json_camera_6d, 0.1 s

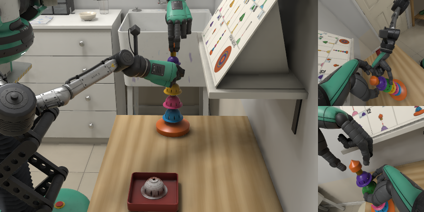R 43 -104 1183, 26 13 96, 95 12 -28, 26, tips 15 19 124, 16 75 125, 7 45 62, -10 43 56, -22 42 51. L 46 -195 1145, 3 89 45, -4 -45 89, 49, tips 16 -15 124, 23 -78 125, 7 -78 125, -10 -41 64, -21 -39 58. Base. Camera 653, -1 -89 -45
{"right": {"position": [0.043, -0.104, 1.183], "rotation": [0.153, -0.984, 0.089, 0.953, 0.123, -0.277], "gripper": 0.026, "thumb": [0.015, 0.019, 0.124], "index": [0.016, 0.075, 0.125], "middle": [0.007, 0.045, 0.062], "ring": [-0.010, 0.043, 0.056], "little": [-0.022, 0.042, 0.051]}, "left": {"position": [0.046, -0.195, 1.145], "rotation": [-0.999, 0.043, -0.026, -0.043, -0.448, 0.893], "gripper": 0.049, "thumb": [0.016, -0.015, 0.124], "index": [0.023, -0.078, 0.125], "middle": [0.007, -0.078, 0.125], "ring": [-0.010, -0.041, 0.064], "little": [-0.021, -0.039, 0.058]}, "base": [0.000, 0.000, 0.000]}

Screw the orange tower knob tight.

{"right": {"position": [0.040, -0.100, 1.174], "rotation": [0.153, -0.984, 0.089, 0.953, 0.123, -0.276], "gripper": 0.039, "thumb": [0.015, 0.010, 0.124], "index": [0.016, 0.083, 0.125], "middle": [0.007, 0.044, 0.068], "ring": [-0.010, 0.041, 0.060], "little": [-0.021, 0.040, 0.054]}, "left": {"position": [0.043, -0.220, 1.134], "rotation": [-0.998, 0.046, -0.034, -0.051, -0.448, 0.892], "gripper": 0.048, "thumb": [0.015, -0.014, 0.124], "index": [0.023, -0.078, 0.125], "middle": [0.006, -0.079, 0.125], "ring": [-0.010, -0.041, 0.065], "little": [-0.021, -0.039, 0.059]}, "base": [0.000, 0.000, 0.000]}
